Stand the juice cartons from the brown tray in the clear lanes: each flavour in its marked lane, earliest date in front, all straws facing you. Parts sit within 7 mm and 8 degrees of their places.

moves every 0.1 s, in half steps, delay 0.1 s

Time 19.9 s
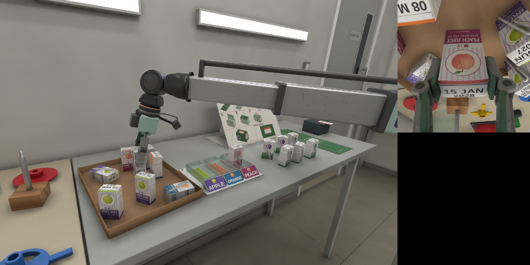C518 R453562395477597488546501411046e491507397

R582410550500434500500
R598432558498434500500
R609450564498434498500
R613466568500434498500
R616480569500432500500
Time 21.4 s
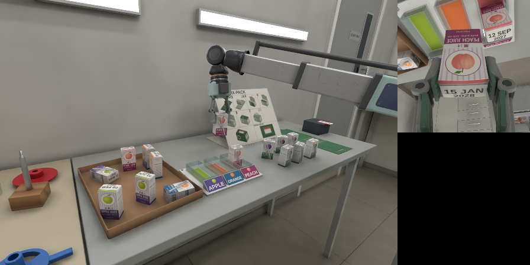C518 R522548437510596475592500538046e539498439

R540532524502470500500
R520526513502482500500
hold
R500506502500496500500
hold
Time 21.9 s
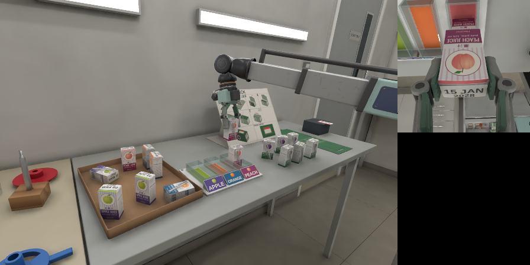C518 R529553442514597478584500554046e542502441

hold
hold
R500508500
R500520500
R500538500
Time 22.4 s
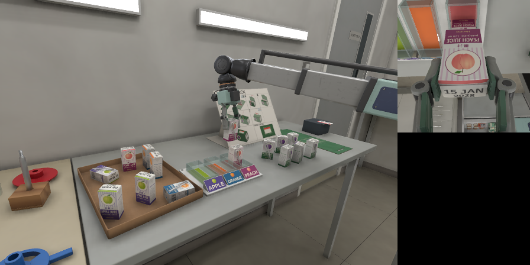C518 R529555442514596478584500555046e542503441

R500552500
R502564500
R500568500
R500568500
R500564500
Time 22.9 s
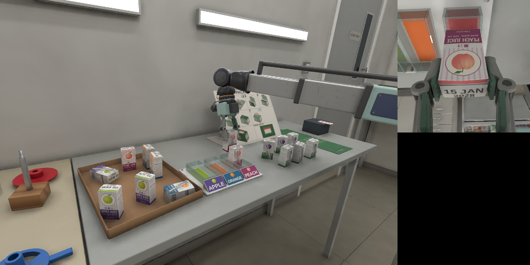C518 R529568442514596478584500555046e542515441

R500556500
R500546500
R500532500
R500522500
hold
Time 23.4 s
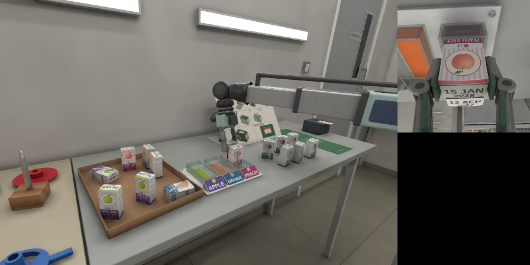C518 R529578442514596478584500555046e542523441

R500504500
hold
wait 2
R500500500500500500522
hold
hold
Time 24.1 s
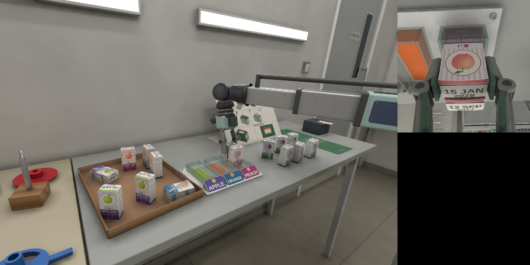C518 R529578442514596478584500555050e542524441

hold
hold
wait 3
R500486500
R500466500502500502500
R500436500503496508500
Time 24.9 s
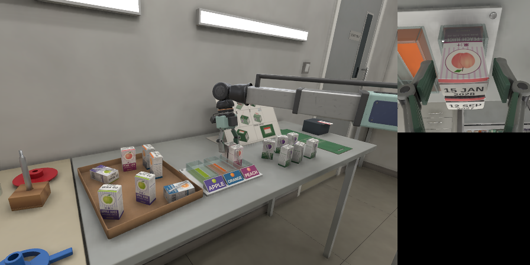C518 R529576442514597478584500555068e542522441

R497414496506492515500
R488406488515482530500
R478410475523474543500
R465426457528466550500
R455442440530462552500
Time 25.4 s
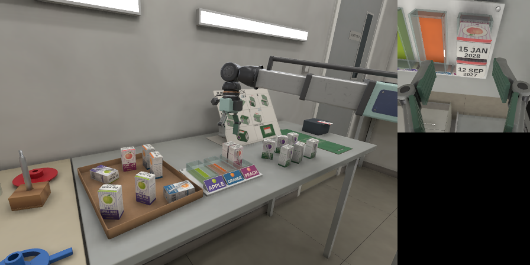C518 R526558438494599490574511567068e551505431

R447462427534458550500
R444476422535456545500
R441492420538452539500
R441500418539450532500
R441508418540446522500
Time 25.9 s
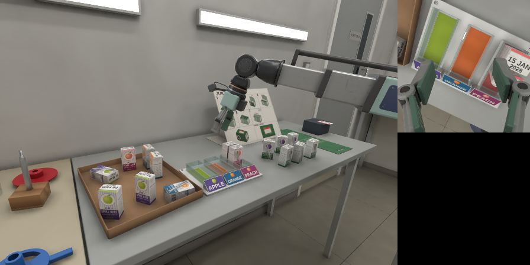C518 R514553422463592508543509590068e558504407

R443512418538444512500
R443516418534440499500
R445520417530438487500
R447524417523438476500
R449528417513440466500
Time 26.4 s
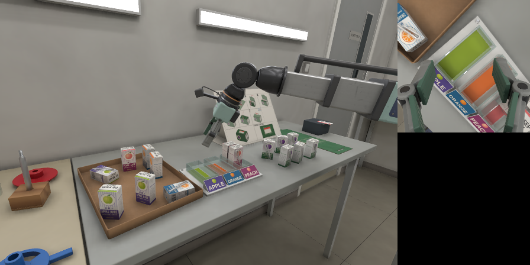C518 R502556404459590513499486599068e549508390

R450534421504444459500
R452538424497448456500
R460542435491454457500
R470542450488462461500
R481536468490474471500
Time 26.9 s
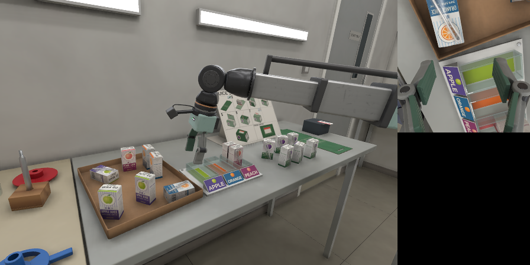C518 R492565388485599501459493591068e525511383

R491528483493484481500
R497516492497492490500
R500506498497496496500
hold
hold
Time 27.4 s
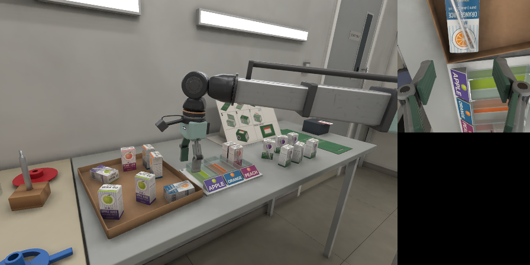C518 R491568386494600497452500588068e519514384

hold
R500512500
R498526500
R496548499
R496564499
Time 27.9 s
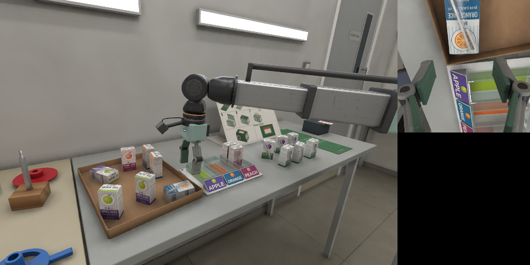C518 R491572386494600497452500588068e519517384

R496568499
R498560498
R498542498
R498528498
hold
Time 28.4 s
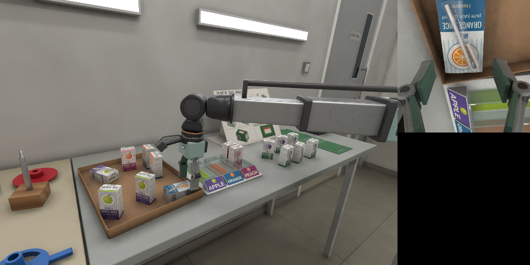C518 R490584386494600497452500588068e518527384

hold
hold
R500500500500500500476
hold
hold
hold
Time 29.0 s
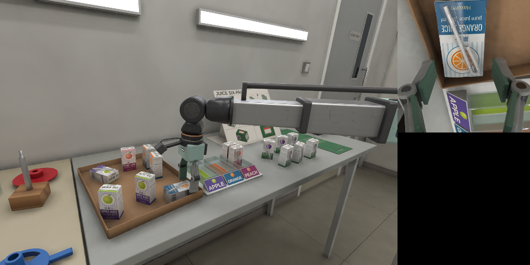C518 R490584386494600497452500588048e518528383

hold
hold
hold
R500500500500500500497
hold
hold
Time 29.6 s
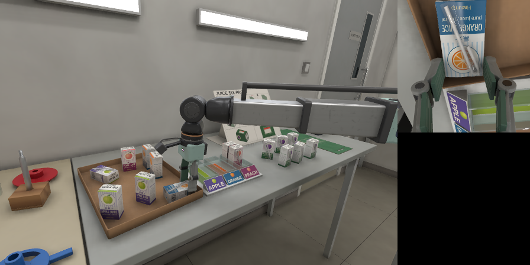C518 R490584386494600496452500588046e518527384

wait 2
R500486500
R500468500502500500500
R502444502505492493500
R505430503510482486500
R509428509516468475500
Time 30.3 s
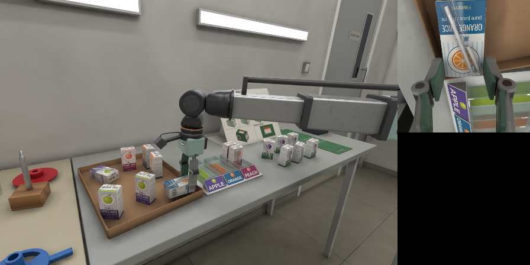C518 R491577386497600499449500586046e517521383

R516434514524458468500
R524444523531450463500
R531452530535448462500
R538462535539448466500
R540468538540448470500
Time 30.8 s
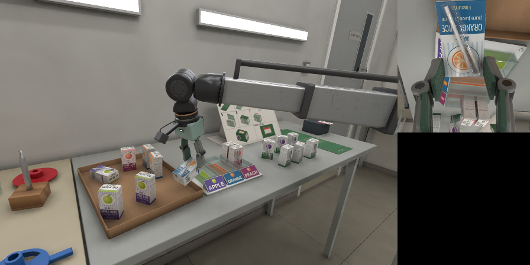C518 R496565391519595524422499563046e510513375

R542472540542448473500
R543476542545448475500
R543480542547448479500
R543484544548446483500
R541488544551446488500
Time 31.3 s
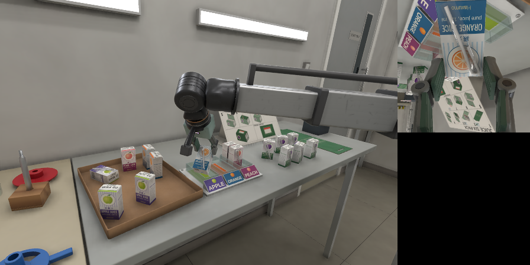C518 R505560400517577561404500528046e520518364

R541488544551446492500
R541490544552448496500
R541492542550448498500
R541494542551448504500
R541498542550446509500
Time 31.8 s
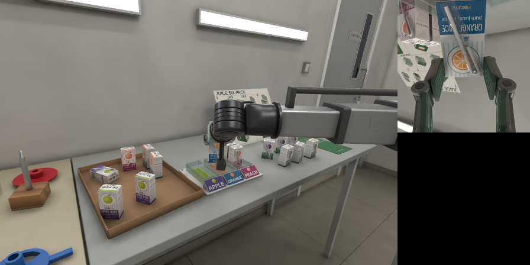C518 R514558410490548587401500488046e544530360

R540506540548446513500
R536512535547448515500
R528522526541454516500
R519526517535460515500
R511524508524470513500
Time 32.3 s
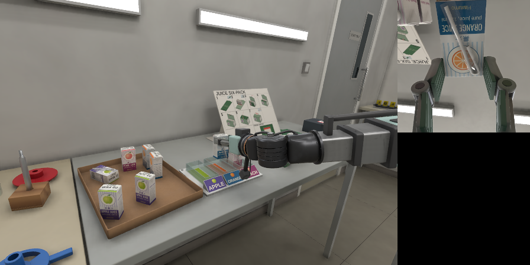C518 R521561417454515588411500454046e571548365

R505518505516480510500
R502512502
R500506500
R500502500502498500500
hold
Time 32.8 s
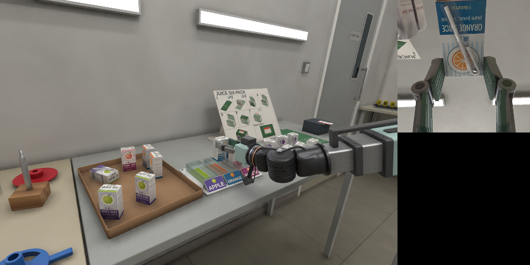C518 R521564418446507584416500446046e576553367

hold
hold
R500504500
R500512500
R500524500
R500534500
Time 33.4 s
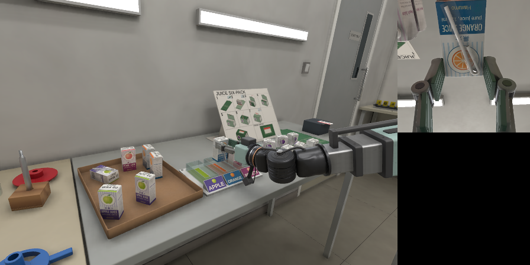C518 R521565418446507584416500445046e576555367

R500540500
R500540500
R500536500
R500530500
R500522500
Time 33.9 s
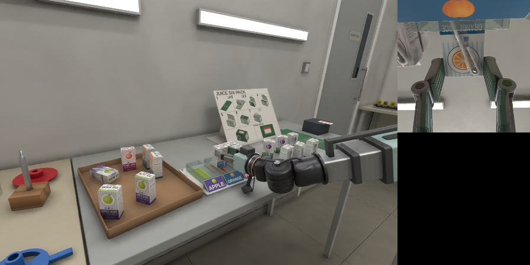C518 R521573418446507584416501445046e576562367

R500514500
hold
hold
hold
R502500500500500502522
hold
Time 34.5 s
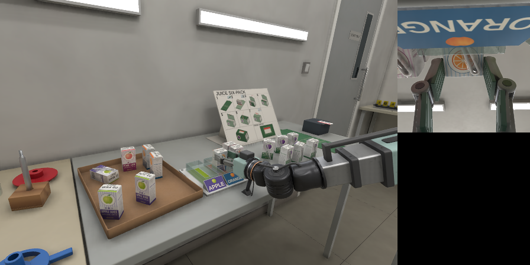C518 R521576418446507584416500445046e575563367

hold
hold
hold
hold
R498486500
R498468500498500498500
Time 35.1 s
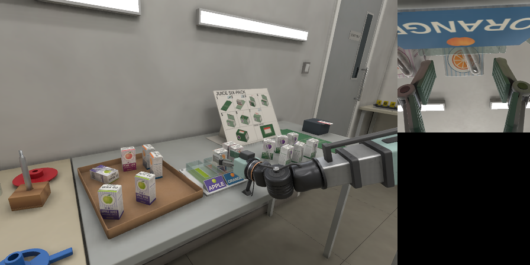C518 R521575418446506584416500445068e576563367

R496442499492498499500
R491426495480498499500
R474434486461496498500
R454452477443494497500
R437472469433492496500
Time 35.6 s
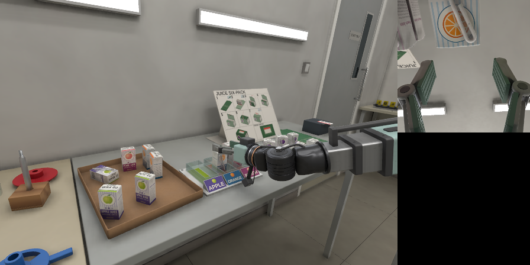C518 R519563416445519581417493445068e573545368

R430482464429492497500
R428488462426496495500
R427492460424498495500
R427494458424500493500
R427496458424502493500
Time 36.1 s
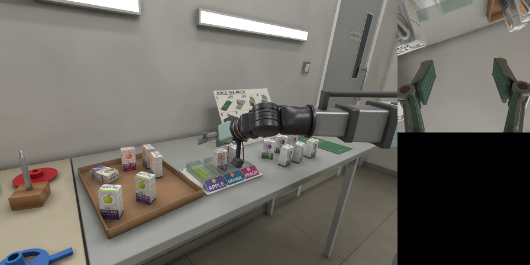C518 R504560409444559558418468454068e559524373

R427496458426504491500
R427496458426506491500
R429496458427508489500
R429498460427512485500
R429500458429514482500
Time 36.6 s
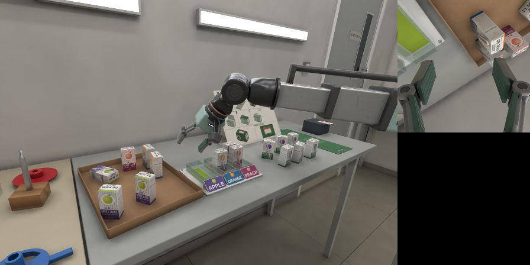C518 R488559400451585520413455479068e538512385

R429502458430516480500
R431504458432518476500
R431504458433520474500
R433510458437524469500
R437514457440526467500
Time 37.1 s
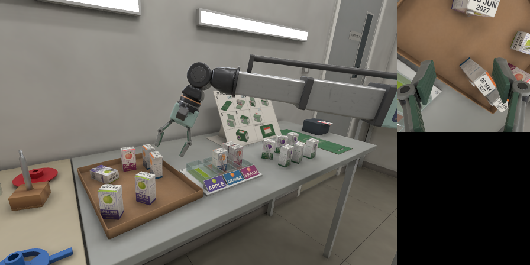C518 R473560391466592480406468513068e514510398

R447520459451524467500
R460522466459522470500
R476522473472516476500
R487518482481512483500
hold
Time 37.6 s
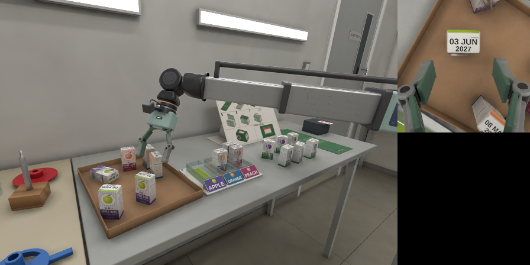C518 R464564384480587455406496534068e499516403

R497504496
hold
hold
hold
R497510494
R494522489
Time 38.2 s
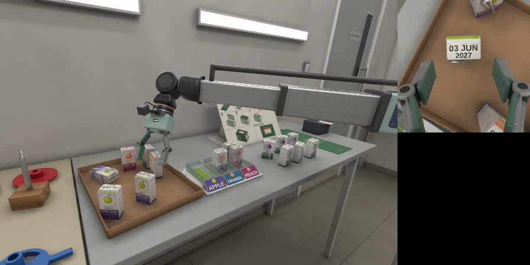C518 R463565383481586453407500536068e498517403

R490542477
R488556472
R489560469
R490552473
R493538479500502500500
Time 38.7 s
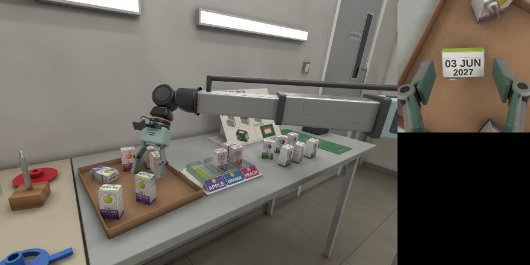C518 R461575377482586453407500536068e496526398

R494526485
hold
hold
hold
R500500500500500500476
hold
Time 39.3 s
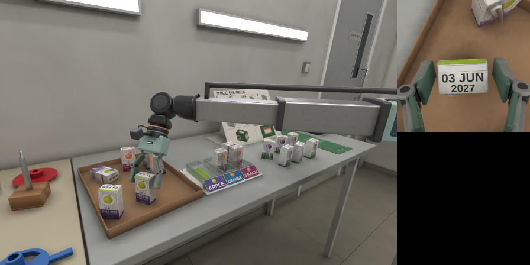C518 R460579375481586453407500537068e495529397

hold
hold
hold
hold
R500500500500500500497
hold
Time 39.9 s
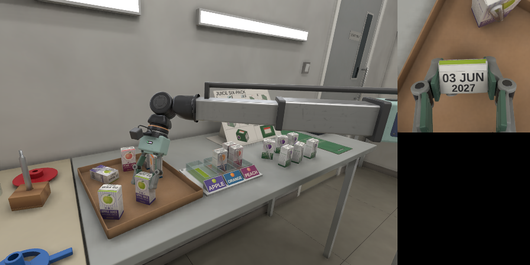C518 R460579375481586453407500537046e495529397

hold
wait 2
R500488500
R502476502500504500500
R508460511500524500500
R518454524500546500500
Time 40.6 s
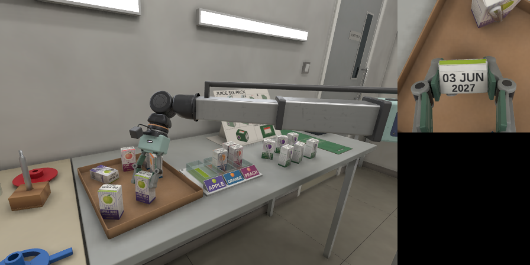C518 R460576376481586453408500538046e496526397

R528456536500562500500
R535462545500570500500
R538468551500574500500
R541472557500576500500
R543476558500574500500
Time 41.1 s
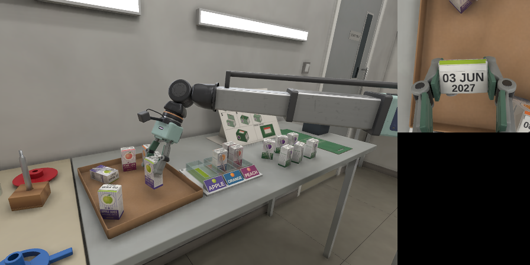C518 R466568384462586467435500576046e514519397

R543478558500574500500
R545480556500574500500
R545480556502574500500
R545482558502574500500
R545484558500576502500
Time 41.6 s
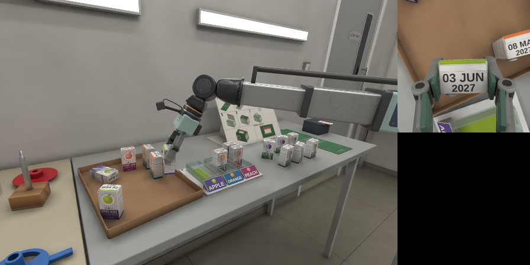C518 R476564397450587492485500599046e529516394

R545486558500576502500
R547488558500576500500
R547490558500574500500
R547492560500574500500
R547498560500574500500
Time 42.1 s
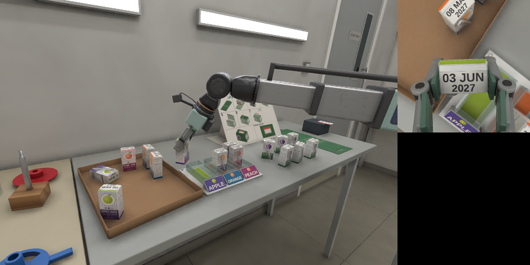C518 R486561409454586520540500592046e537514392

R547504556502574500500
R539516547502566500500
R532522536502558500500
R519524521500542500500
R510520511500528500500
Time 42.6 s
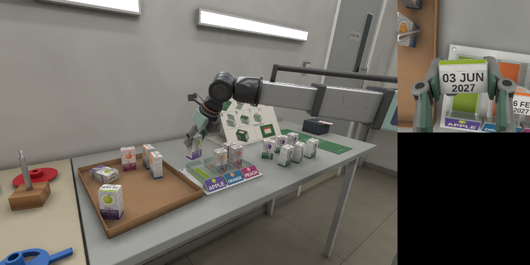C518 R495563420469586540578500562046e536517391

R505512503500514500500
hold
hold
hold
R500506500
R500512500
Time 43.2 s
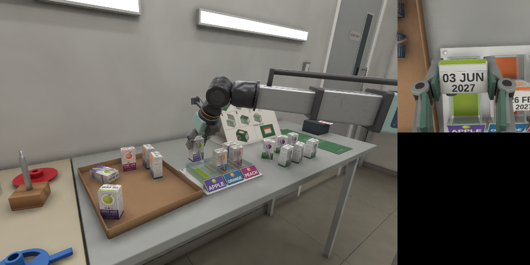C518 R495566420472586543584500555046e535518390

R500524500
R500534500
R500540500
R500542500
R500536500
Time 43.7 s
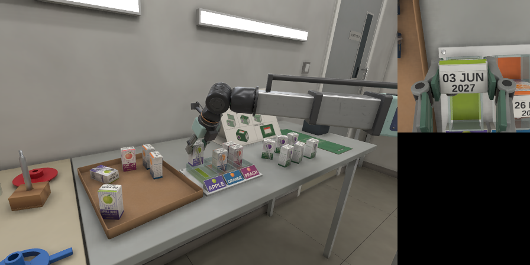C518 R495572421472586543584500555046e535524390

R500530500
R500522500
R500514500
hold
hold
